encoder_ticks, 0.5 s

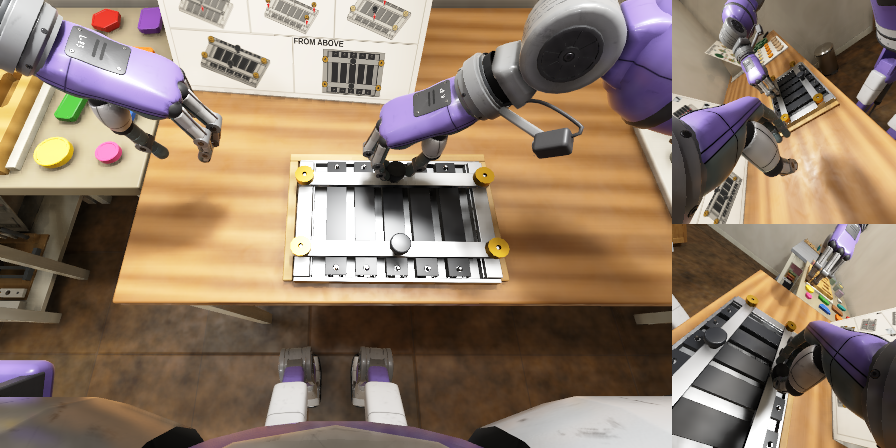R joints 99 60 -92 126 90 -48 -24, 362 -88 59, 0 0 -100, 8 100 0, 19, tips 15 30 125, 24 64 125, 6 64 125, -10 43 56. L joints 127 77 -109 128 115 -55 -46, 348 184 128, 0 0 -100, -6 100 0, 36, tips 15 -21 125, 24 -72 125, 6 -72 126, -10 -40 66. Torso joints 455. Base. Head 0 69. Camera 132 0 434, 36 0 -93, 0 -100 0
3180,2726,999,3485,3076,1501,1774,19,15,30,125,24,64,125,6,64,125,-10,43,56,3496,2930,804,3507,3352,1420,1528,36,15,-21,125,24,-72,125,6,-72,126,-10,-40,66,455,0,0,2048,2047,2831

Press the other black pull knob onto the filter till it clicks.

3163,2720,992,3473,3064,1512,1766,4,18,59,113,21,51,120,6,51,120,-10,43,56,3496,2928,805,3504,3354,1419,1527,37,15,-21,125,24,-72,125,6,-72,126,-10,-40,66,454,0,0,2048,2047,2830
